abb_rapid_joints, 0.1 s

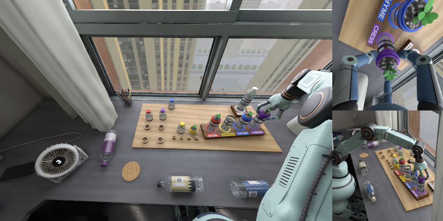R joints 39 40 61 11 66 -47, 506 -385 177, 10 0 -99, 99 10 10, 51, tips 0 -33 146, 29 17 147, -29 17 146. Torso joints 204. Base. Camera 55 212 691, 67 1 -74, 2 -100 0
MoveAbsJ [38.5,40.4,60.9,11.1,66.2,-47.4], vmax, fine, tool0;
g_MoveTo 51.4;
Set_thumb [0.0,-33.4,146.5];
Set_index [29.1,16.7,146.7];
Set_middle [-29.4,17.3,146.1];
Set_torso [204.2];
Set_base [0.0,0.0,0.0];

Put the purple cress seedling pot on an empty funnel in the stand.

MoveAbsJ [38.3,41.2,62.5,11.3,63.9,-47.7], vmax, fine, tool0;
g_MoveTo 36.9;
Set_thumb [0.0,-27.3,145.2];
Set_index [21.6,12.4,144.8];
Set_middle [-22.8,13.3,144.4];
